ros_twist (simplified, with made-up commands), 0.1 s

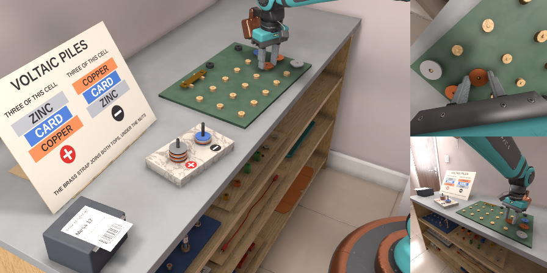R 740 -63 31, 0 0 -100, 14 99 0, 40. Camera -182 1039 775, 60 -54 -59, -67 -75 1

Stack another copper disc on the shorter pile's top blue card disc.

twist: {linear: {x: -0.018, y: 0.053, z: 0.169}, angular: {x: 0.00, y: 0.00, z: 0.00}}
gripper: {position: 0.030}
